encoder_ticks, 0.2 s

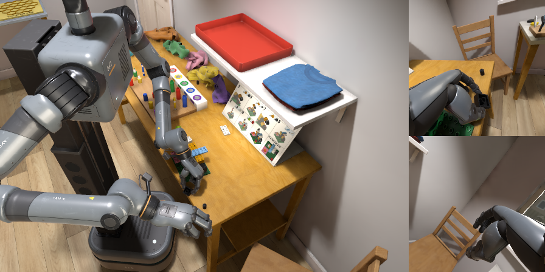R joints -50 53 32 129 -139 25 -153, 419 -412 298, 47 -6 -88, 87 -15 47, 44, tips 17 16 124, 26 77 125, 6 77 125, -13 40 67. L joints 18 26 -81 93 -8 -40 87, 351 -101 17, -18 -34 -92, -94 32 7, 15, tips 16 -24 123, 25 -67 124, 6 -45 64, -13 -42 57. Torso joints 772. Base. Camera 465 -776 1045, -5 69 -72, 100 8 1
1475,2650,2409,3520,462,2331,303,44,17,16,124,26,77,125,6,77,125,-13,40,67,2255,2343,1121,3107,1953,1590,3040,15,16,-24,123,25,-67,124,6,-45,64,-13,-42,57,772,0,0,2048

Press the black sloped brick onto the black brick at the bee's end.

1474,2650,2409,3520,462,2330,303,45,17,16,124,27,77,125,6,77,125,-13,41,66,2328,2364,1047,3107,1946,1595,3143,0,18,-34,121,24,-58,122,6,-45,64,-13,-41,57,772,0,0,2048
